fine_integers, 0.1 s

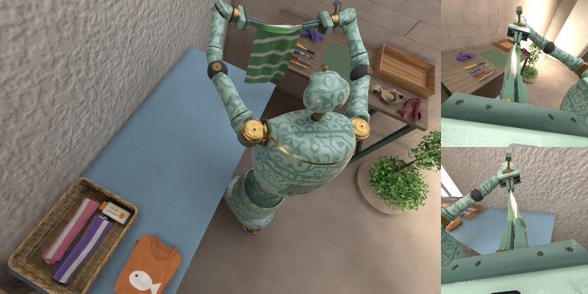R 637 -104 482, 0 97 -24, 100 0 0, 5. L 634 140 484, -1 -97 -25, -100 0 1, 5. Base. Camera -332 506 1148, 41 -15 -90, -10 -99 12
63670,-10388,48226,-13909,-13829,-10812,502,63447,14003,48435,13894,-13873,10731,463,0,0,0

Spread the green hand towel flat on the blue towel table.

63642,-10389,48232,-13881,-13843,-10805,0,63449,14008,48445,13899,-13866,10736,588,-1,5,1
